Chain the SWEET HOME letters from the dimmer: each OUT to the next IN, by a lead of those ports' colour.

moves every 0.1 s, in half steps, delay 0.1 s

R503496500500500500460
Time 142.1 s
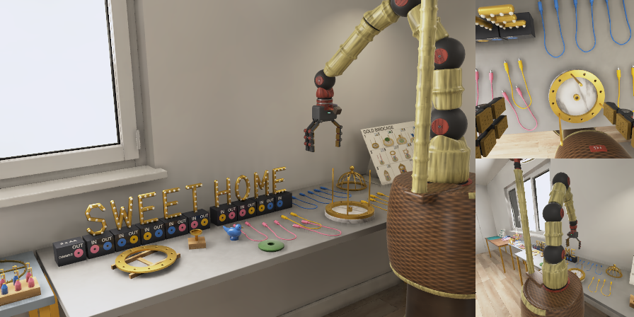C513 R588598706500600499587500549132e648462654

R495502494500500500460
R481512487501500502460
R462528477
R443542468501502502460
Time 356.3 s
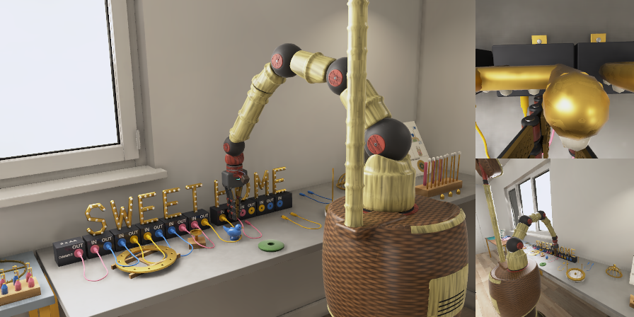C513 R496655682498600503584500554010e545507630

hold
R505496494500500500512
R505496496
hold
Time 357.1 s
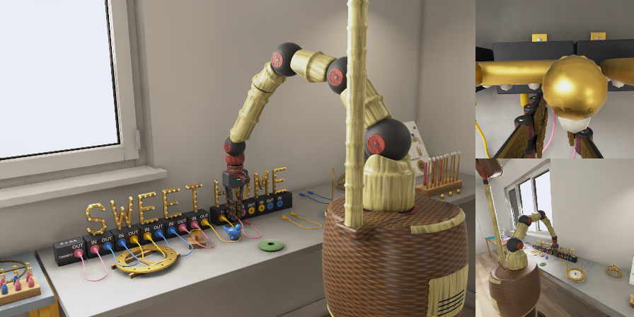C513 R496655681498600504584500554023e546506630

hold
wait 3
R503496498
hold
R504496499
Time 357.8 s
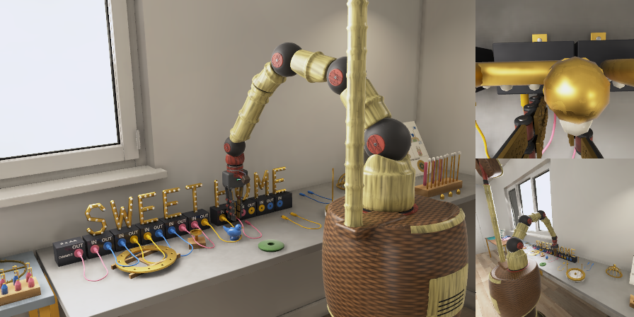C513 R496655681498600504584500554023e546506630

hold
hold
R505480496
R511464494
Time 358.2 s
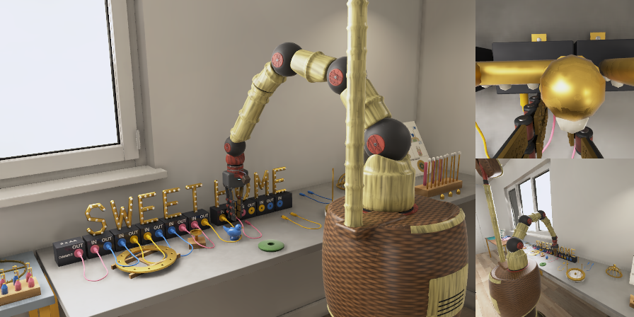C513 R497655681498600504584500554023e546506630

R529452492500502500500
R554460491500504500500
R564488494500506500500
R560520496500508500500
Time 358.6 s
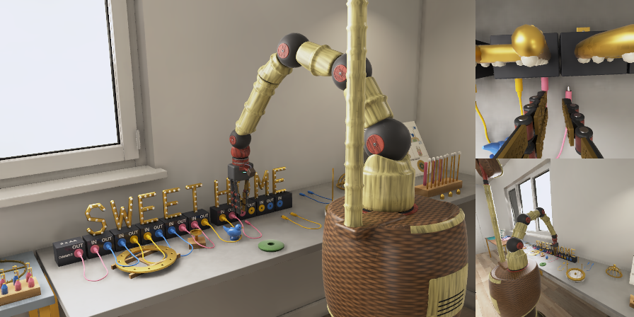C513 R504647680498600504585500553023e551499627

R538538501500508500500
R517534499
R504518499500502500500
R502504499
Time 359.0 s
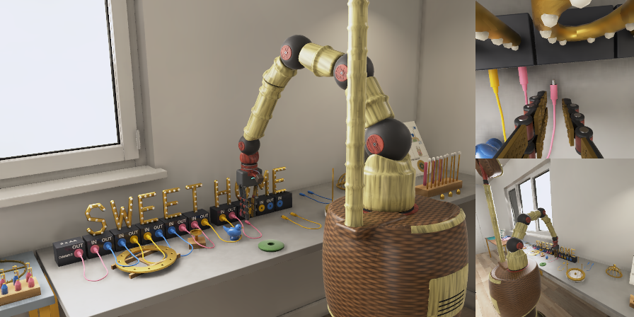C513 R510654680498600504587500549023e553501630

hold
hold
R503510500
R500526500501502502500
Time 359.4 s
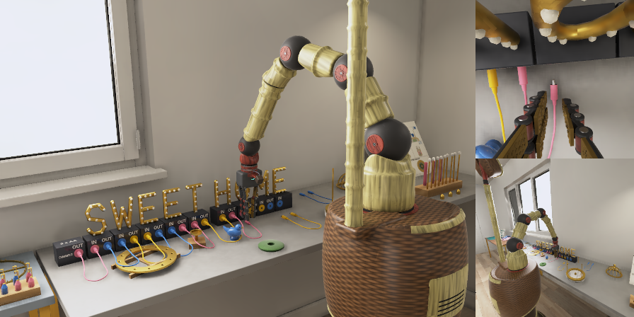C513 R510655680498600504587500549023e552501630

R502534499
R500528500
R502516499
hold
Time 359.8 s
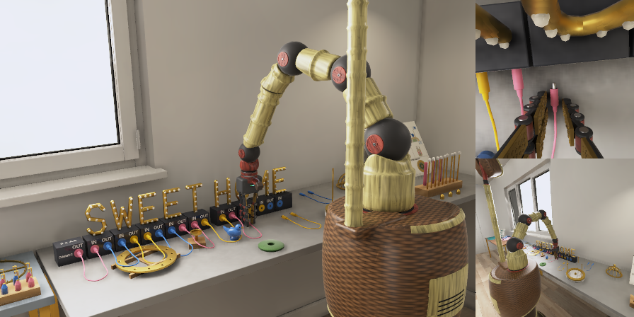C513 R510661680497600504588500548023e551506632

hold
R503500498500500500478
hold
hold
hold
